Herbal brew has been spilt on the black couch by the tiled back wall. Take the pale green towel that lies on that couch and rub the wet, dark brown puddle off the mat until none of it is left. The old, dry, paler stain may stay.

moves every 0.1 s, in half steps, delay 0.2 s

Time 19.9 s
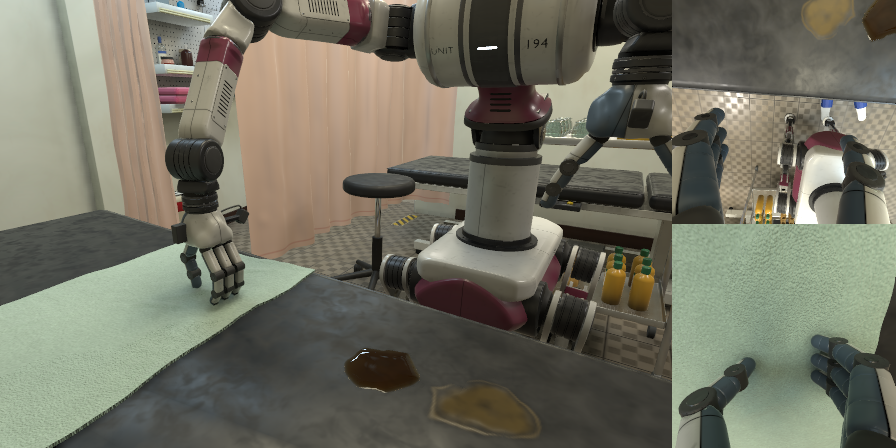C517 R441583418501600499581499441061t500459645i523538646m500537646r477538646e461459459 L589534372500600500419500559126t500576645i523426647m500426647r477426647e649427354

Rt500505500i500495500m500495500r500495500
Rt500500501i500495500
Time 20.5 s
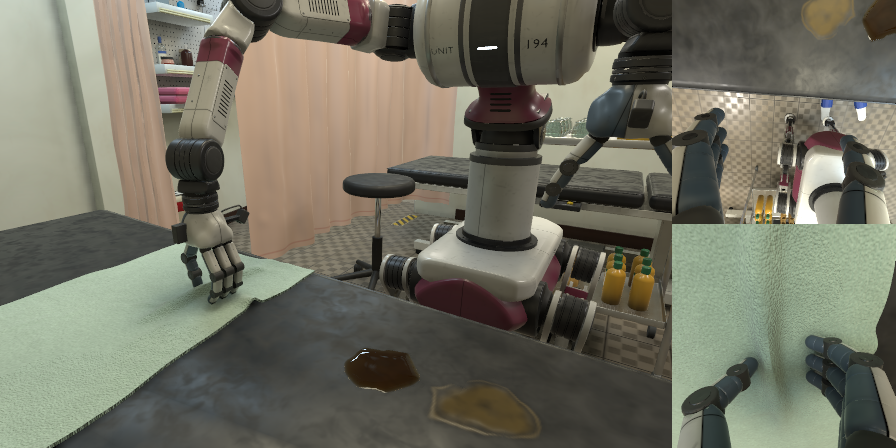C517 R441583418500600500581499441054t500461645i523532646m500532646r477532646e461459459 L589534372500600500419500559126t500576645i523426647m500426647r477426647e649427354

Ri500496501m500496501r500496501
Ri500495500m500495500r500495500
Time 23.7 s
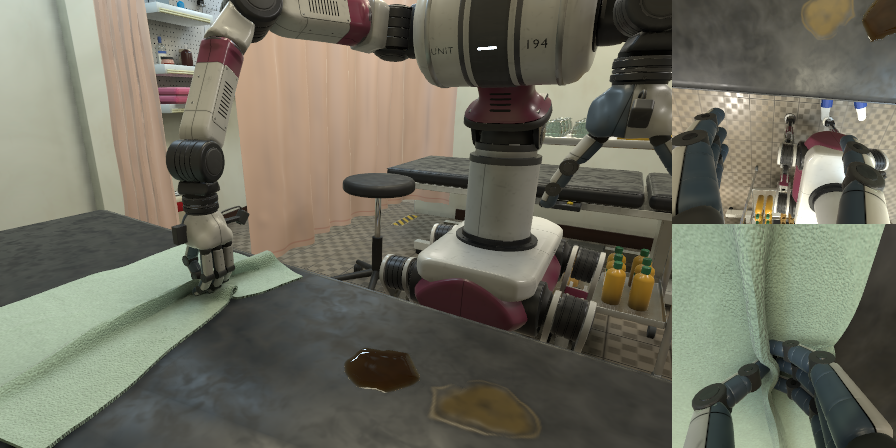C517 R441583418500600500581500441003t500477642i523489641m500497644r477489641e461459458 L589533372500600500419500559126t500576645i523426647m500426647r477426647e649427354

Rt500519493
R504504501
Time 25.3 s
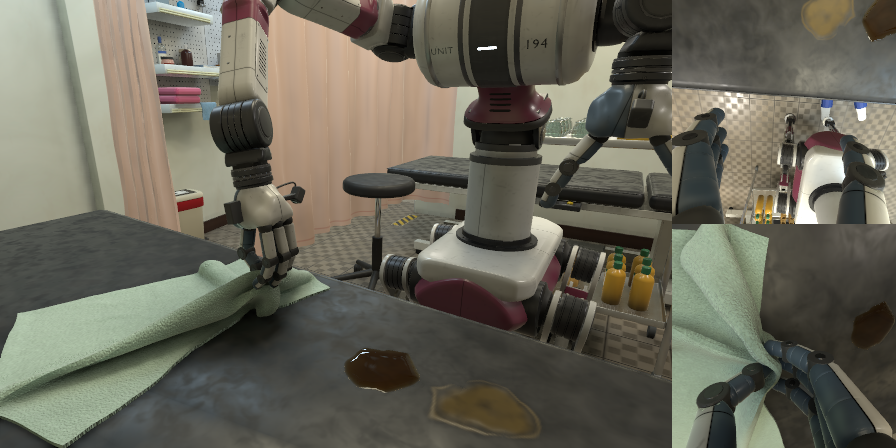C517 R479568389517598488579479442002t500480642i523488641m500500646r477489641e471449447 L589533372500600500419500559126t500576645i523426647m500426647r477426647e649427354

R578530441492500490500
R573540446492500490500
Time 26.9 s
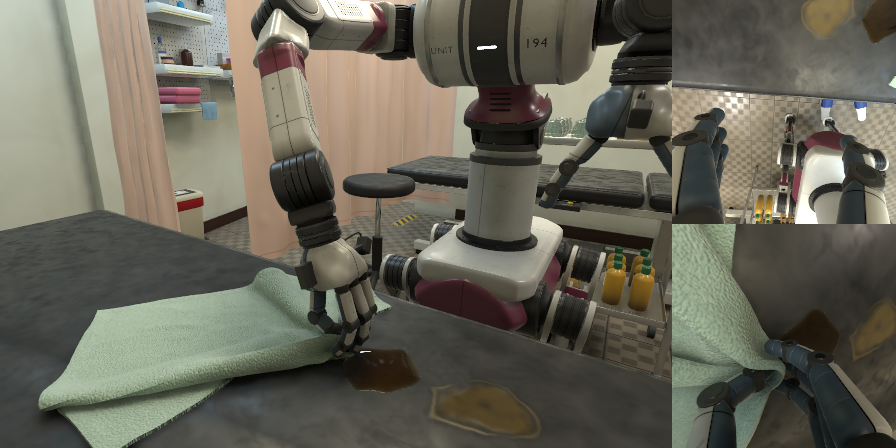C517 R505581370528594480576466445001t500482641i523489641m500501647r477489641e480469435 L589534372500600500419500559126t500576645i523426647m500426647r477426647e649427354

R575512449
R589512439
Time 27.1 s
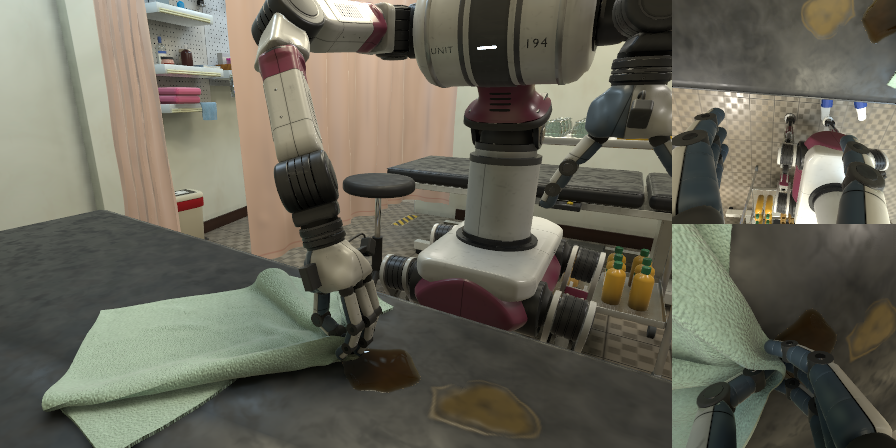C517 R507582368528594480576466444001t500483641i523489641m500501647r477489641e480470435 L589534372500600500419500559126t500576645i523426647m500426647r477426647e649427354

R596512434
R597510437
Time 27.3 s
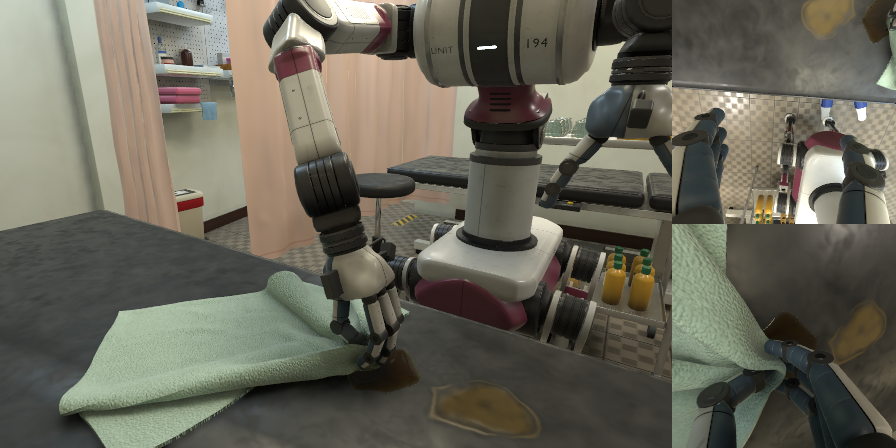C517 R517582360527594480576466444001t500483641i523489641m500501647r477489641e490473429 L589534372500600500419500559126t500576645i523426647m500426647r477426647e649427354

R597510451
R590510476
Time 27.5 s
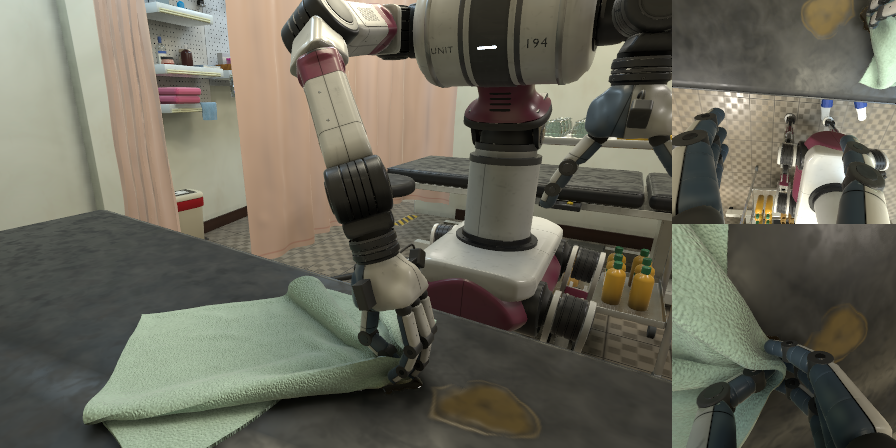C517 R527582354528594481576466444001t500483641i523489641m500501647r477489641e498476424 L589534372500600500419500559126t500576645i523426647m500426647r477426647e649427354

R547510519
R493510558
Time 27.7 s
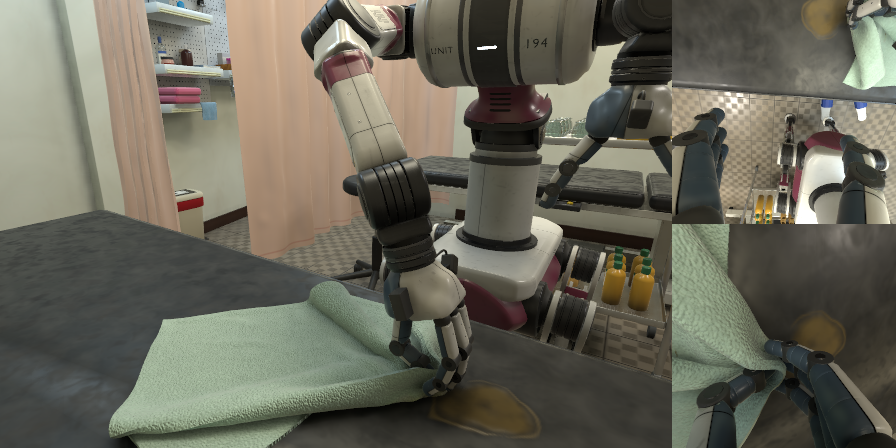C517 R536582350527594480576466444001t500483641i523489641m500501647r477489641e505477422 L589534372500600500419500559126t500576645i523426647m500426647r477426647e649427354

R445510577
R416510578t500513495 L498500500
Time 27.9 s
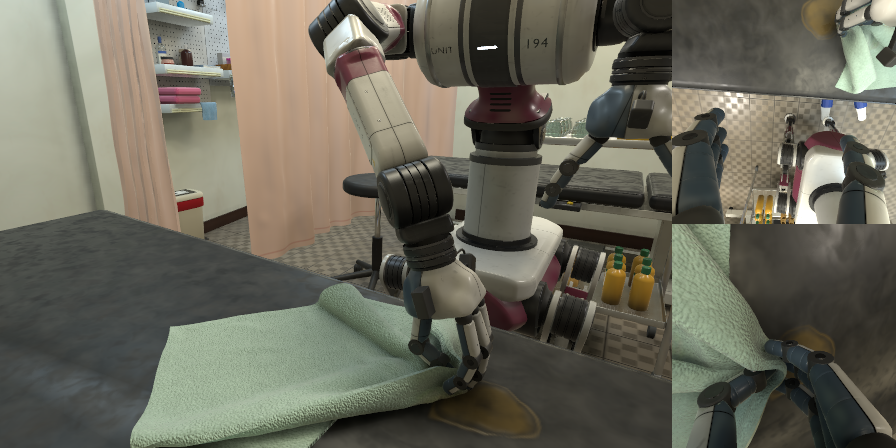C517 R537582355528594480576466445000t500485640i523489642m500503648r477489641e503473422 L589534372500600500419500559126t500576645i523426647m500426647r477426647e649427354

R405510574
R402510569
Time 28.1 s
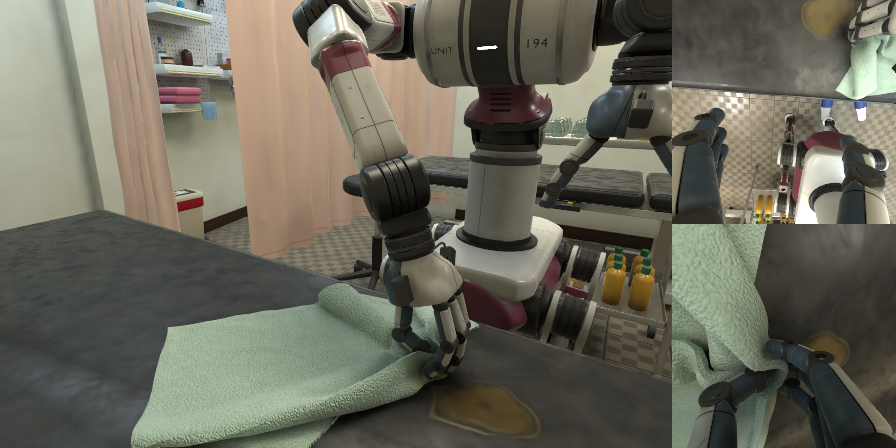C517 R529582363528594479576465445000t500485640i523490642m500503648r477489641e495468425 L589534372500600500419500559126t500576645i523426647m500426647r477426647e649427354

R394510544
R391510506
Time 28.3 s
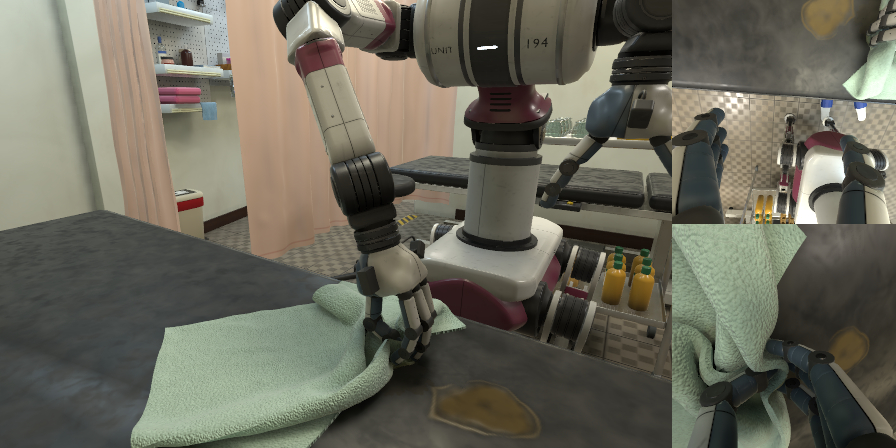C517 R522582368528594479576465445000t500486640i523490642m500504648r477489641e491467428 L589534372500600500419500559126t500576645i523426647m500426647r477426647e649427354

R427510456
R479510415m500481490
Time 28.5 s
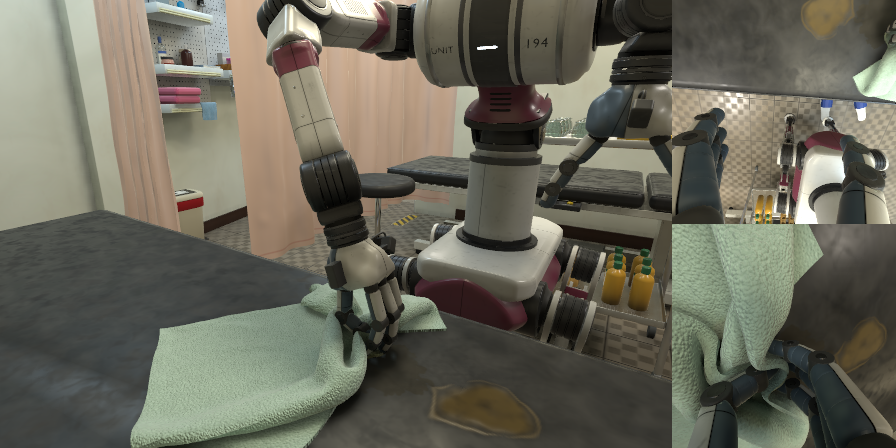C517 R511582371528594479576465445000t500486640i523490642m500504648r477489641e483467433 L589534372500600500419500559126t500576645i523426647m500426647r477426647e649427354

R537510407
R576510420 L500502498
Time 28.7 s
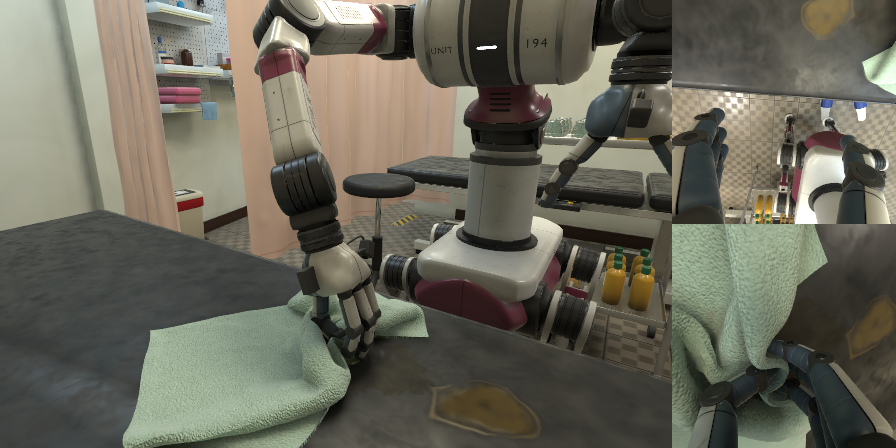C517 R506582362528594480576465445000t500486640i523490642m500504648r477489641e484475433 L589533372500600500419500559126t500576645i523426647m500426647r477426647e649427354

R592508430
R597508435
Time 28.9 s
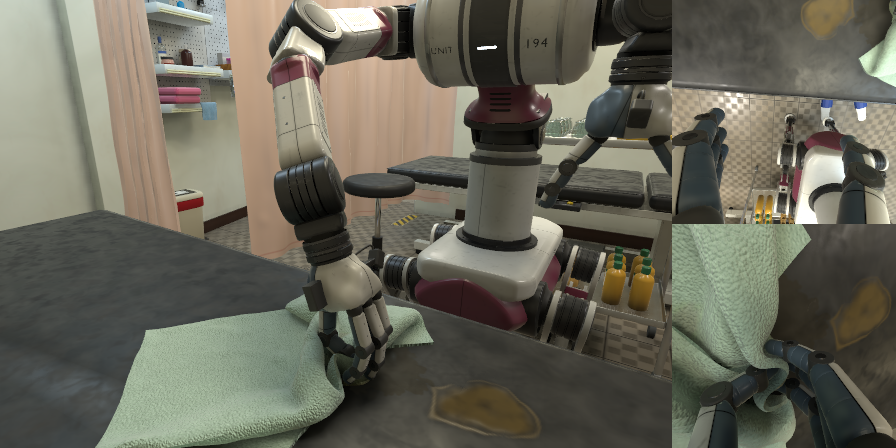C517 R510582356528594480576466444000t500486640i523489642m500504648r477489641e488477431 L588534372500600500419500559126t500576645i523426647m500426647r477426647e649427354

R597508451
R590508476
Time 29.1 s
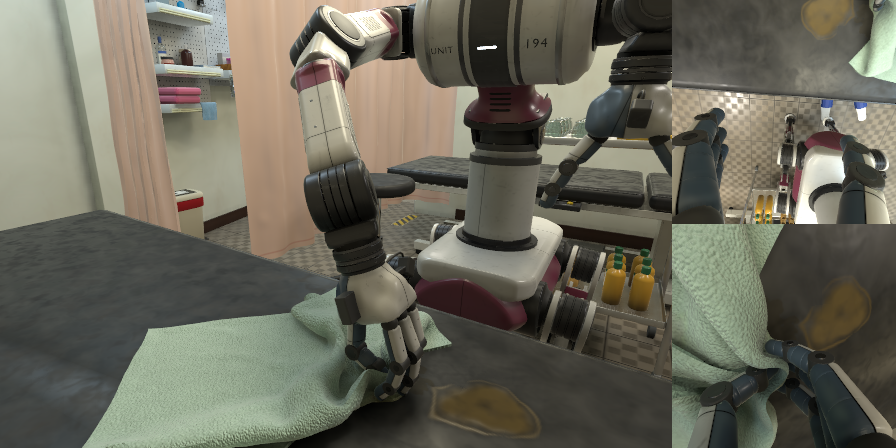C517 R522582347528594481576466444000t500486640i523489641m500504648r477489641e502483424 L589534372500600500419500559126t500576645i523426647m500426647r477426647e649427354

R546510517e494486499
R491510557e438458515
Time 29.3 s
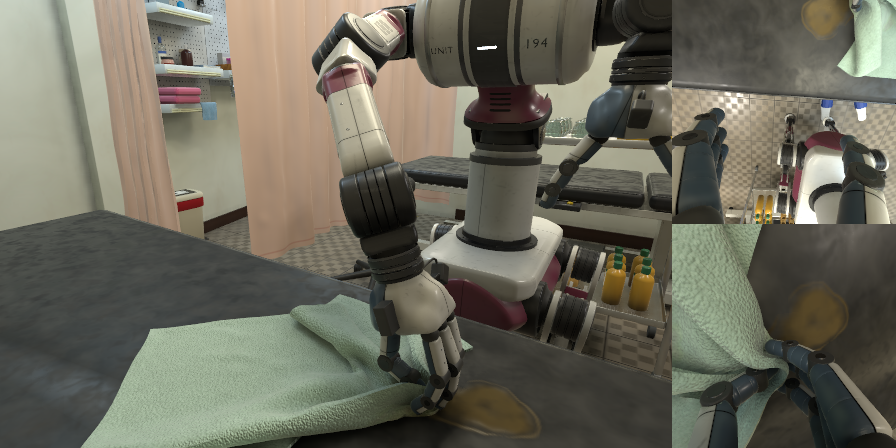C517 R529582344528594480576466444000t500486640i523489641m500504648r477489641e506484423 L589534372500600500419500559126t500576645i523426647m500426647r477426647e649427354

R443508577e416450527
R416508578e416460535 L498500500
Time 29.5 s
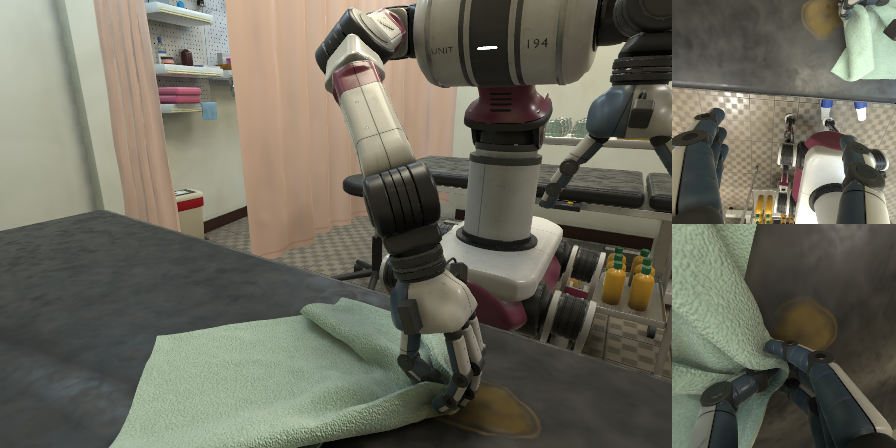C517 R532582348528594480576466445000t500486640i523490642m500504648r477489641e503480423 L589534372500600500419500559126t500576645i523426647m500426647r477426647e649427354

R407510574
R403510572
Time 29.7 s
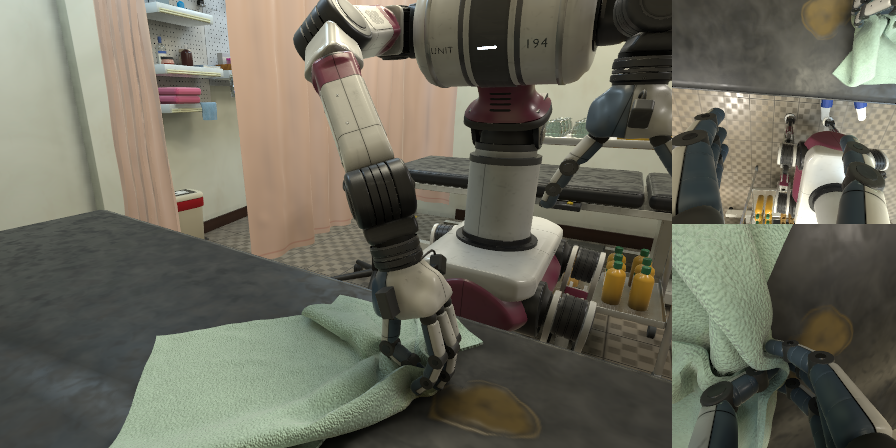C517 R524582356528594479576465445000t500486640i523490642m500504648r477489641e495475426 L589534372500600500419500559126t500576645i523426647m500426647r477426647e649427354

R412508567
R424506559
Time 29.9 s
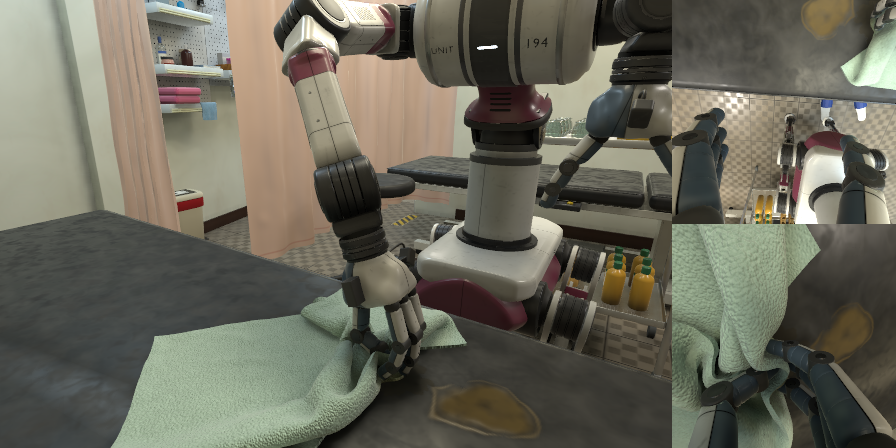C517 R517582361528594479576465445000t500487640i523490642m500504648r477489641e491473428 L589534372500600500419500559126t500576645i523426647m500426647r477426647e649427354

R438490548504500499500
R448466537506498499500
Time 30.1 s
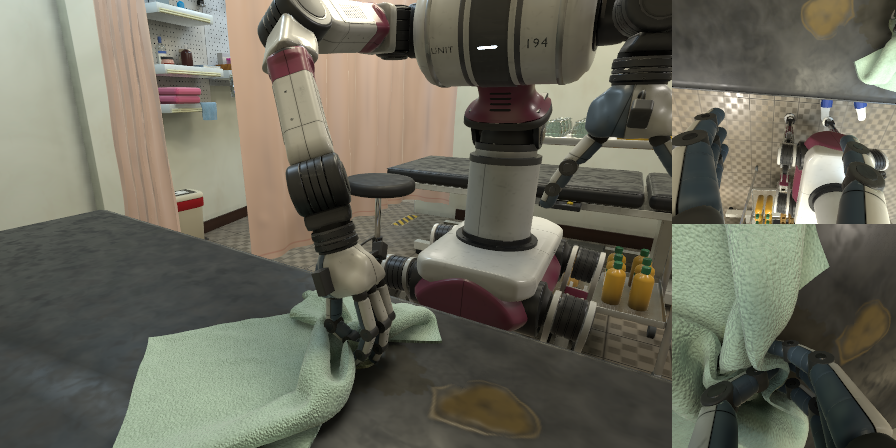C517 R507582369528594479576465445000t500487640i523490642m500504648r477489641e481470435 L589534372500600500419500559126t500576645i523426647m500426647r477426647e649427354

R453444534508498499500
R451432536508498499500 L502500500
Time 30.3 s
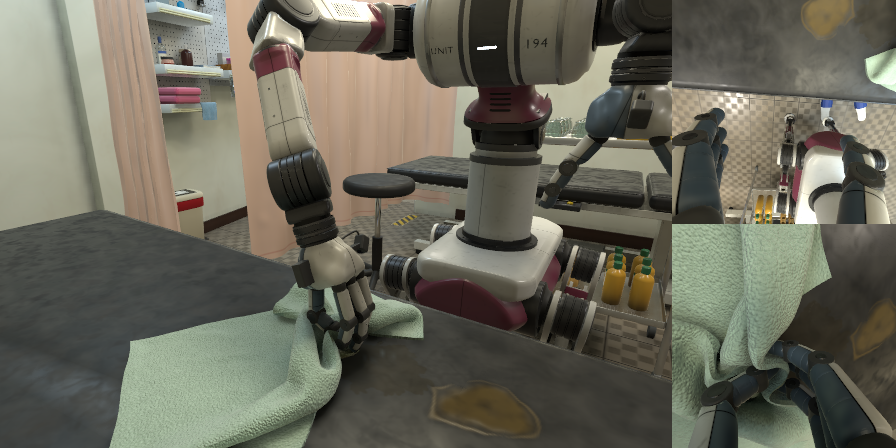C517 R501579373529594481576466444000t500486640i523489641m500504648r477489641e476467439 L588534372500600500419500559126t500576645i523426647m500426647r477426647e649427354

R445436543508498499500
R440442548508500499500
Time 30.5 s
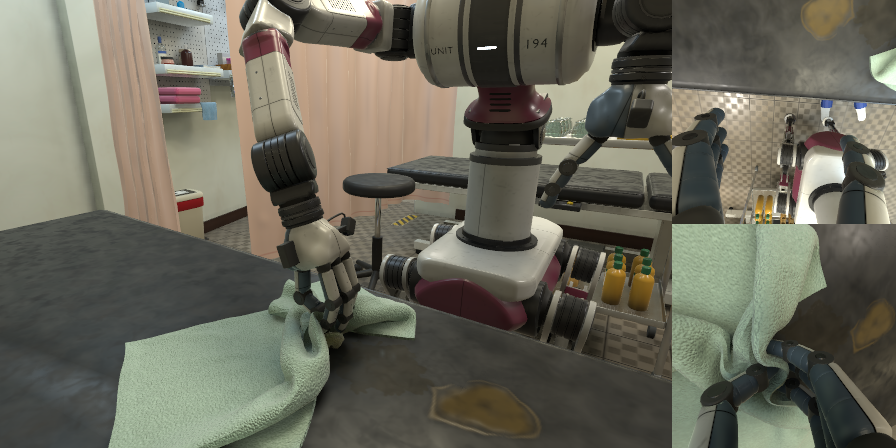C517 R498573375529594483576467444000t500486640i523489641m500504648r477489641e475464440 L588533372500600500419500559126t500576645i523426647m500426647r477426647e649427354

R437450555509500498500
R434460559509498498500
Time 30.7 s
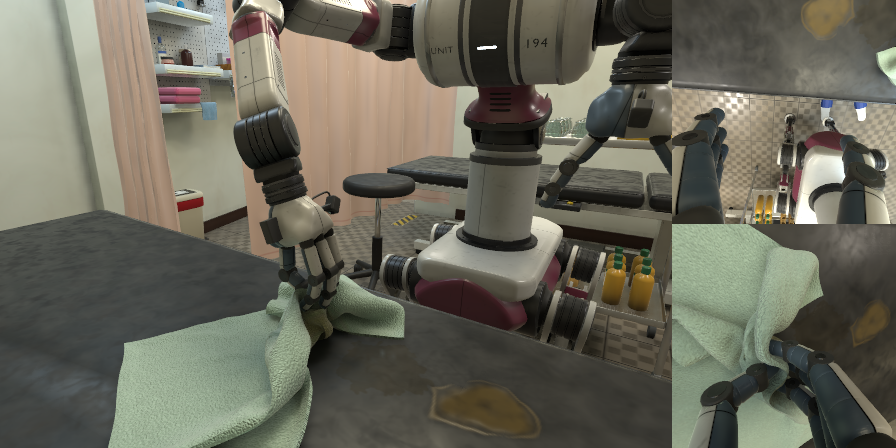C517 R490565381529595486576469443000t500486640i523489641m500504648r477489641e469456447 L589534372500600500419500559126t500576645i523426647m500426647r477426647e649427354

R433472563509498498500
R433478563508498499500
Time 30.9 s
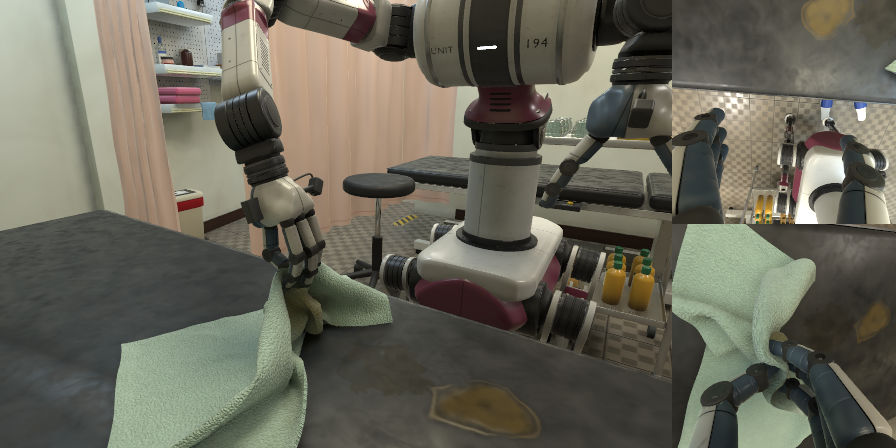C517 R485561386529595488576469443000t500486640i523489641m500504648r477489641e467453451 L589534372500600500419500559126t500576645i523426647m500426647r477426647e649427354

R438484560508498499500
R444486553508498499500
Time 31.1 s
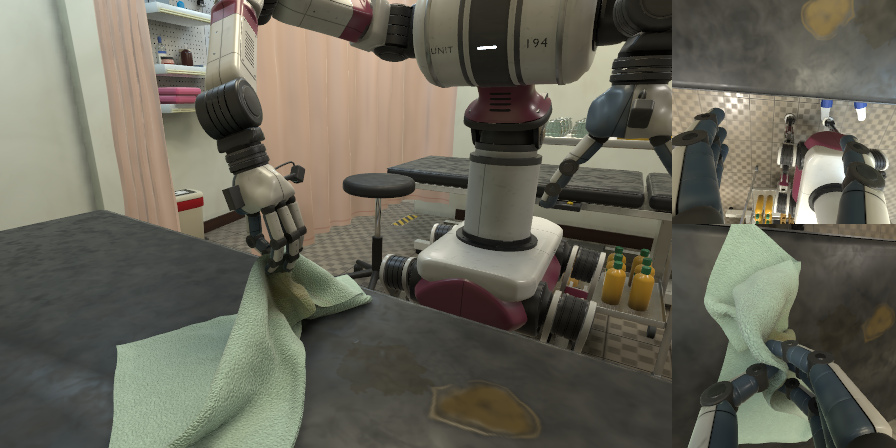C517 R476558394530595491576470442000t500486640i523489641m500504648r477489641e462450459 L589534372500600500419500559126t500576645i523426647m500426647r477426647e649427354

R453490544508500499500
R463492534508500499500e487502524
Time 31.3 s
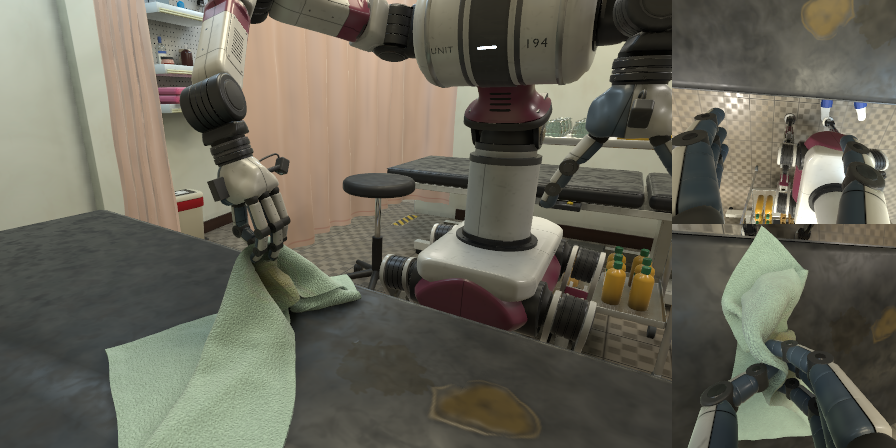C517 R472557399530595493576471442000t500486640i523489641m500504648r477489641e460450462 L589534372500600500419500559126t500576645i523426647m500426647r477426647e649427354

R480496521
R492500509
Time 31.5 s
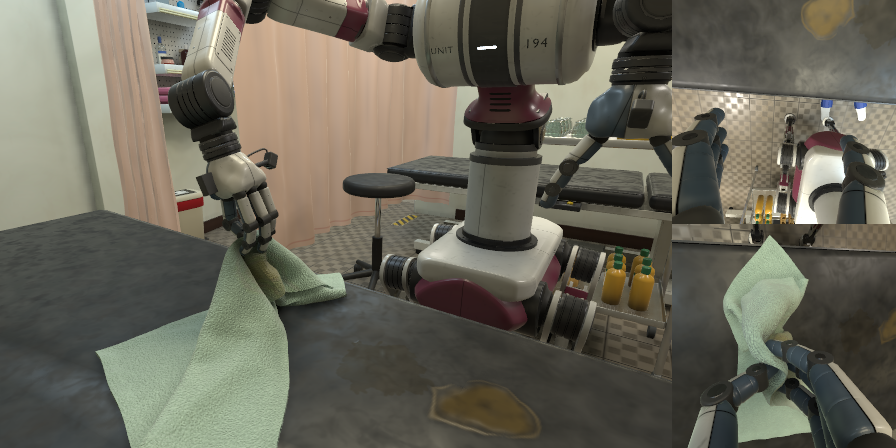C517 R466555404530595496576473441000t500486640i523489641m500504648r477489641e458449467 L589534372500600500419500559126t500576645i523426647m500426647r477426647e649427354

hold
R500500500502500500500
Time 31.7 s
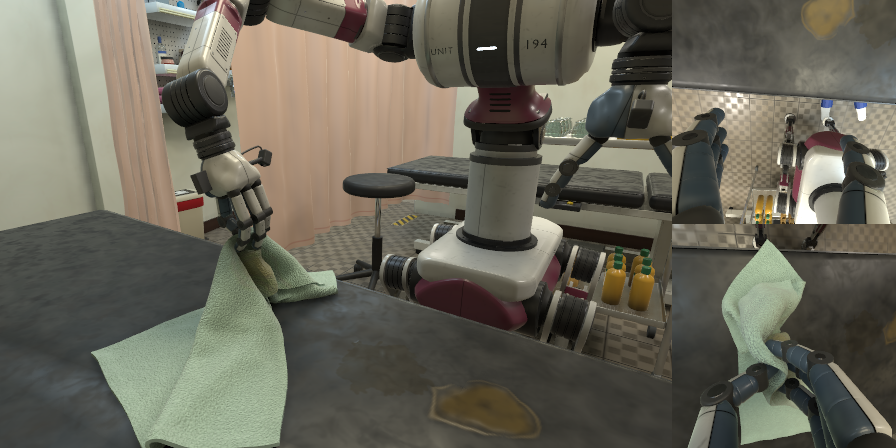C517 R465555405531595497576473441000t500486640i523489641m500504648r477489641e458449468 L589534372500600500419500559126t500576645i523426647m500426647r477426647e649427354

hold
hold
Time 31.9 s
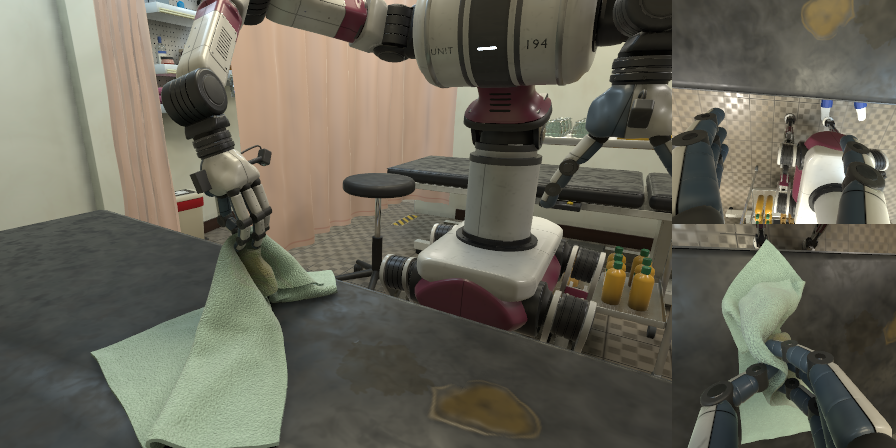C517 R465555405531595497576474441000t500486640i523489641m500504648r477489641e458449468 L589534372500600500419500559126t500576645i523426647m500426647r477426647e649427354

hold
hold
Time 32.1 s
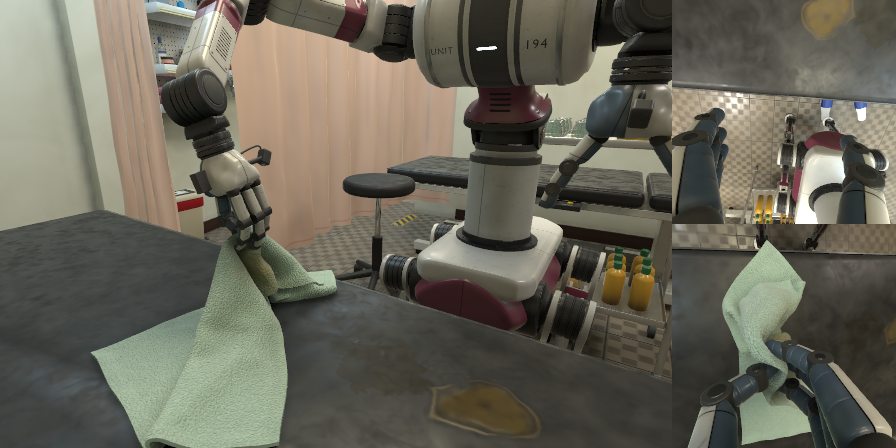C517 R465555405531595497576474441000t500486640i523489641m500504648r477489641e458450467 L589534372500600500419500559126t500576645i523426647m500426647r477426647e649427354

hold
hold
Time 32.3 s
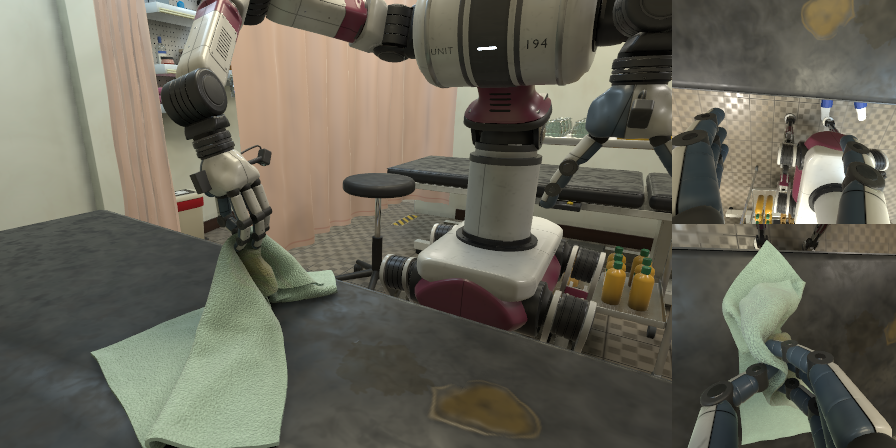C517 R465555405531595497576474441000t500486640i523489641m500504648r477489641e458449467 L589534372500600500419500559126t500576645i523426647m500426647r477426647e649427354

R483510503499500504500
R465520504499500508500
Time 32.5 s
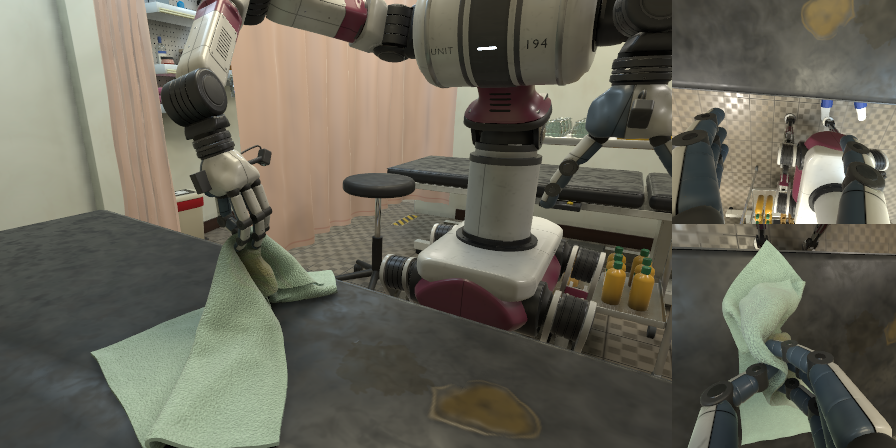C517 R465555405531595497576474441000t500486640i523489641m500504648r477489641e458449467 L589534372500600500419500559126t500576645i523426647m500426647r477426647e649427354

R448530507496500511500
R440534507496500511500
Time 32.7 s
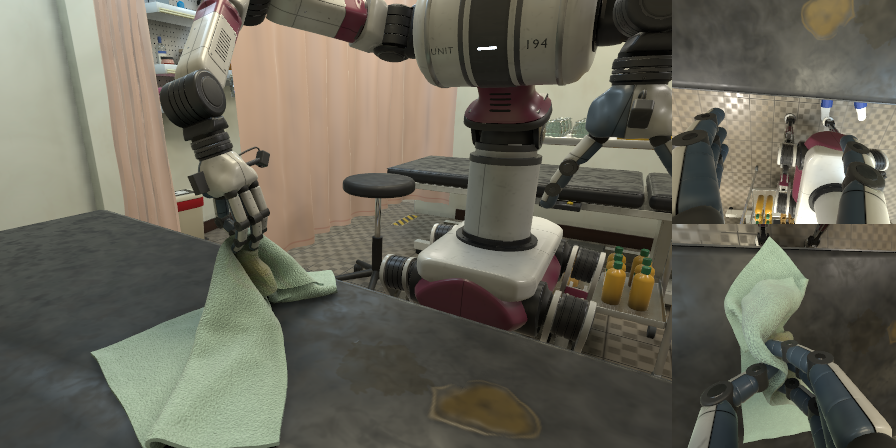C517 R461557405528596497577476441000t500486640i523489641m500504648r477489641e458451467 L589534372500600500419500559126t500576645i523426647m500426647r477426647e649427354

R435544510498500512500
R437554513498500512500
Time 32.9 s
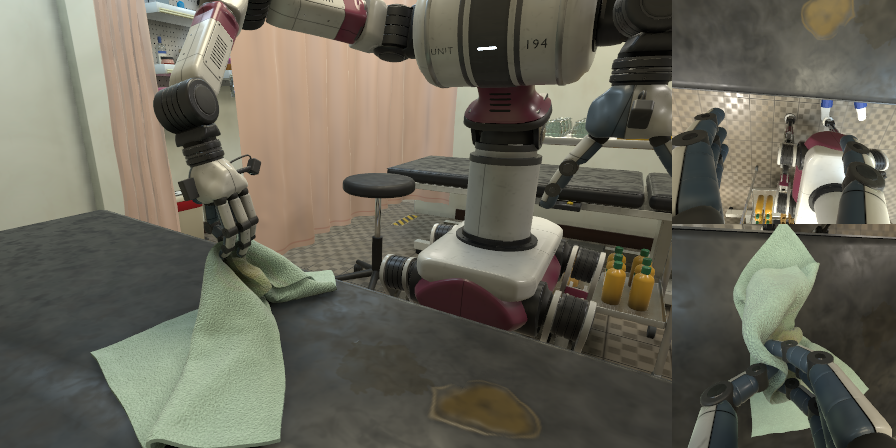C517 R457560406525597496578477442000t500486640i523489641m500504648r477489641e457452467 L589534372500600500419500559126t500576645i523426647m500426647r477426647e649427354

R451558513496502511500
R463554512496502511500
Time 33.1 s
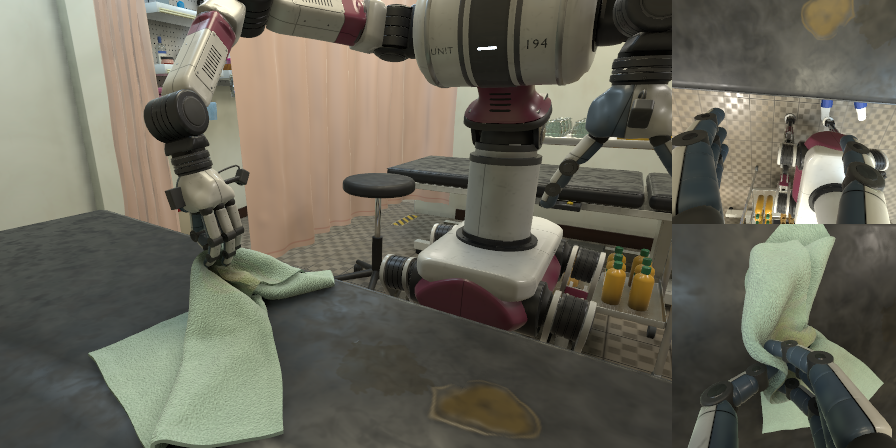C517 R448566407520598495579480442000t500486640i523489641m500504648r477489641e457458467 L589534372500600500419500559126t500576645i523426647m500426647r477426647e649427354

R478544510498500512500
R486536508498500510500i500498499m500482491r500498499
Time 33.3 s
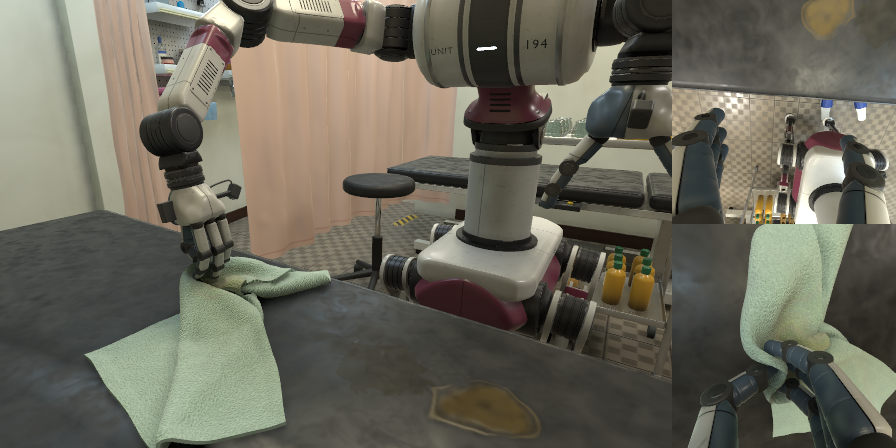C517 R445571408518598494579482441000t500486640i523488641m500504648r477489641e456460467 L589534372500600500419500559126t500576645i523426647m500426647r477426647e649427354

R495520503497500508500t500505498i500508502m500492494r500508502
R500508502t500493502i500527505m500511498r500524505
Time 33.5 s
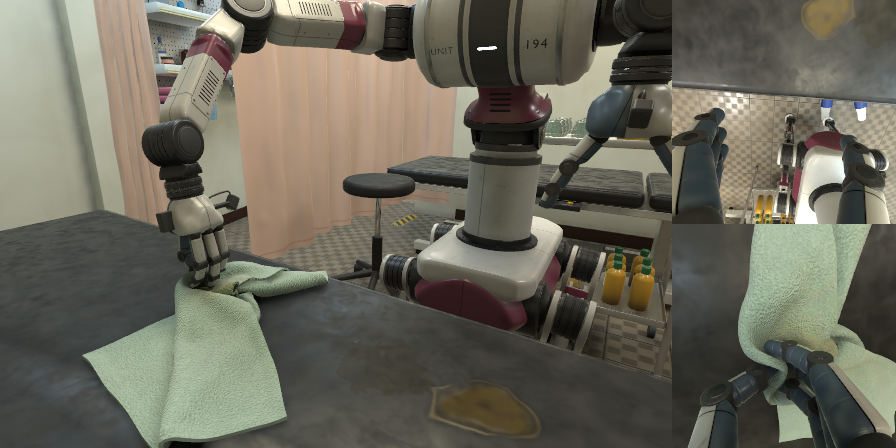C517 R443576409513599493580485442000t500486640i523488641m500504648r477489641e457463466 L589534372500600500419500559126t500576645i523426647m500426647r477426647e649427354

Rt500484504i500538505m500520499r500536506
Rt500482505i500533504m500518499r500531504
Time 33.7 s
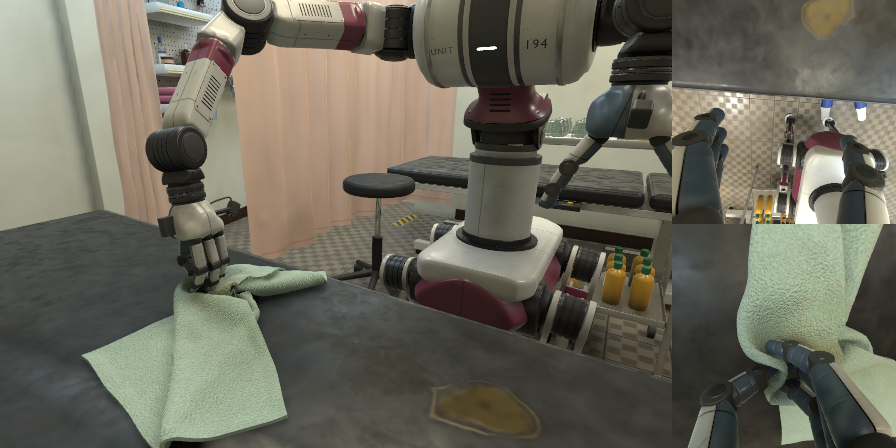C517 R442577410512599492580485442001t500486640i523492642m500505648r477492641e457463466 L589534372500600500419500559126t500576645i523426647m500426647r477426647e649427354

Rm500518500r500520501
Rr500511500
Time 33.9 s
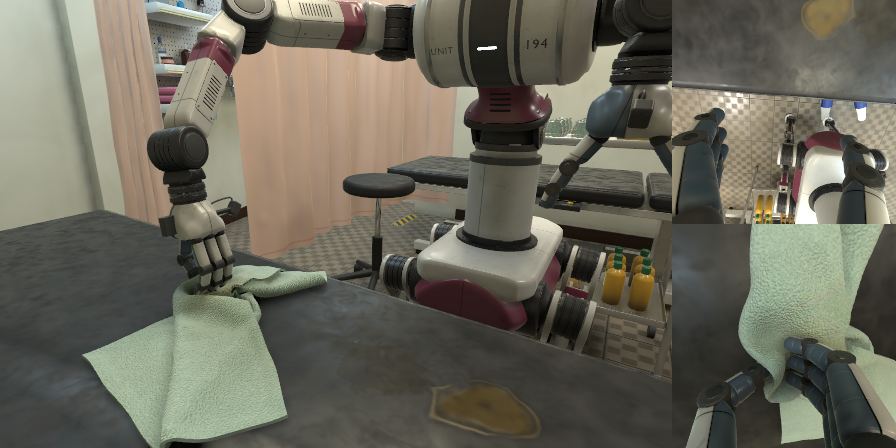C517 R442577410512599492580486442026t500475644i523520646m500519646r477518646e457463467 L589534372500600500419500559126t500576645i523426647m500426647r477426647e649427354

Rt500498500m500506500
hold
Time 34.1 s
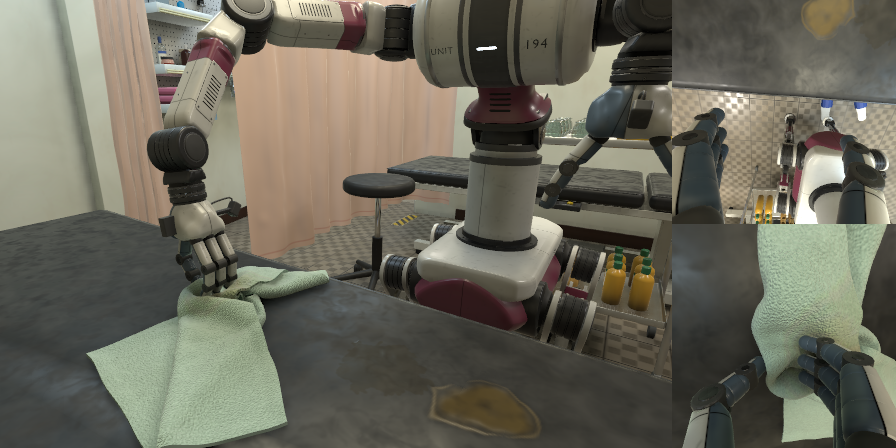C517 R442577410512599492580486442040t500470645i523527647m500527646r477526646e457463466 L589534372500600500419500559126t500576645i523426647m500426647r477426647e649427354

hold
hold
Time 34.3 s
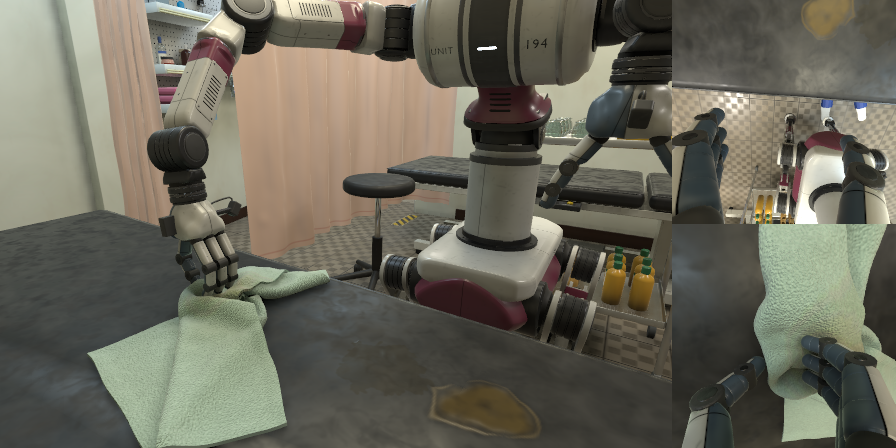C517 R442577410512599492580486442042t500469645i523528647m500529646r477528646e457463466 L589534372500600500419500559126t500576645i523426647m500426647r477426647e649427354

hold
R500476500t500491500i500509500m500509500r500509500
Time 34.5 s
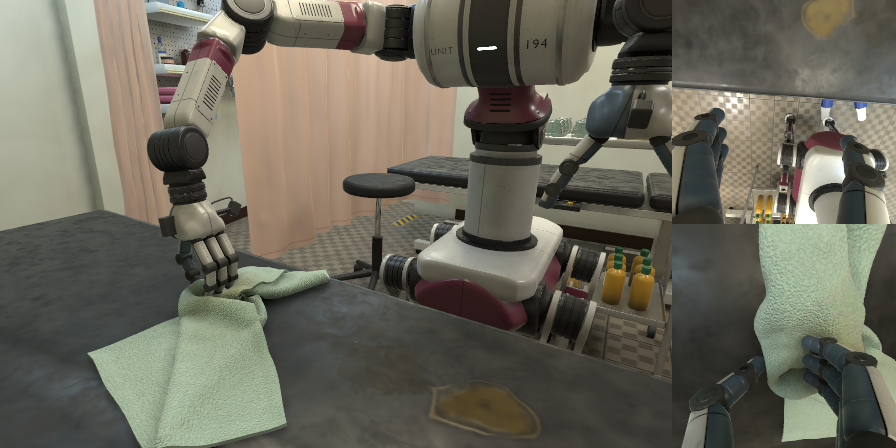C517 R442577410512599492580486442042t500470645i523528647m500529646r477529646e457463466 L589534372500600500419500559126t500576645i523426647m500426647r477426647e649427354

R500450500t500483500i500518500m500517500r500517500
R500426500t500479500i500521500m500521500r500521500
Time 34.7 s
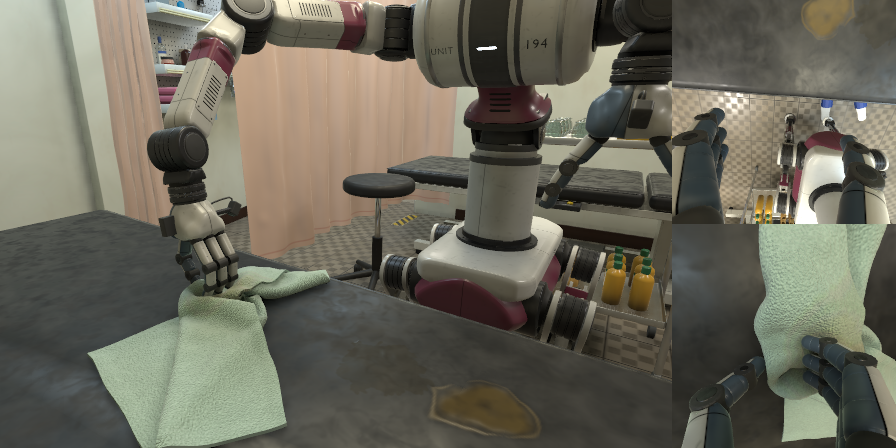C517 R442577410512599492580486442042t500469645i523529647m500529646r477529646e457463466 L589534372500600500419500559126t500576645i523426647m500426647r477426647e649427354

R503416505t500484500m500515500r500515500
R508406512e497434536
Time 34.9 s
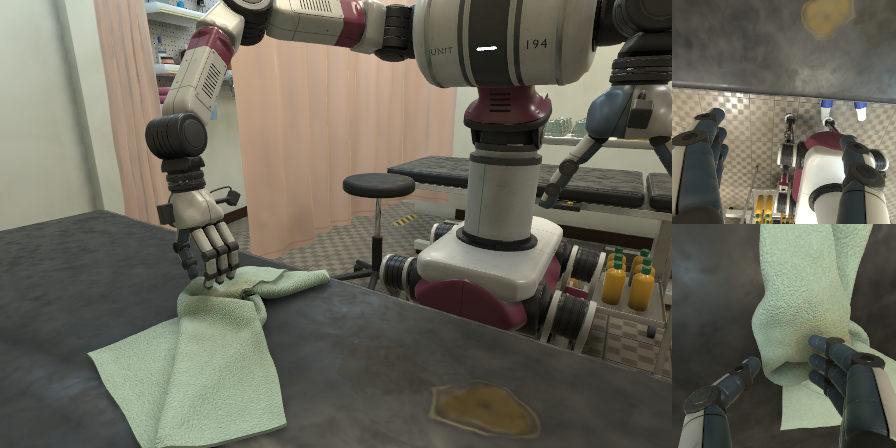C517 R442570410511599491580486442062t500460645i523540647m500540647r477539647e456459468 L589534372500600500419500559126t500576645i523426647m500426647r477426647e649427354

R513400519
R516404525
